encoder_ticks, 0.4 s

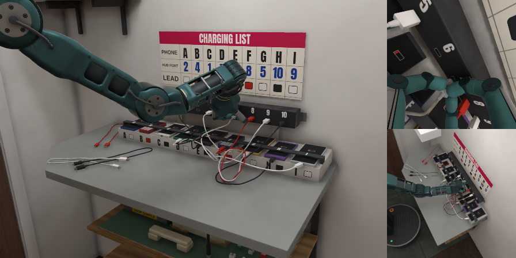R joints 8 46 59 43 -97 24, 735 39 136, 74 28 -62, 60 -69 40, 7, tips 0 -17 137, 1 0 133, -15 9 136. Torso joints 694. Base. Camera -91 -786 491, 58 75 -33, 78 -62 -3
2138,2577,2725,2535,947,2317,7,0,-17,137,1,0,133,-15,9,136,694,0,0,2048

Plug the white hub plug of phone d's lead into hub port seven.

2140,2562,2739,2545,966,2300,0,0,-8,130,-3,-2,129,-3,0,126,694,0,0,2048
